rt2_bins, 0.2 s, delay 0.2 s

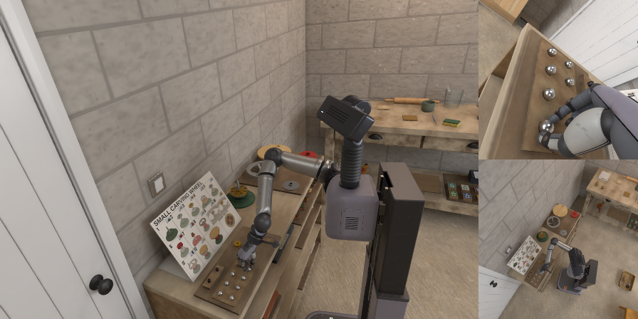R 426 94 30, 0 0 -100, 71 71 0, 8, tips 13 24 105, 13 52 106, 5 37 62, -8 34 55. Base. Camera 179 902 976, 24 -85 -47, -97 -22 -11

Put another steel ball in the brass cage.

0 129 127 137 129 127 124 255 127 129 128 128 127 127 128 128 127 128 128 127 128 128 128
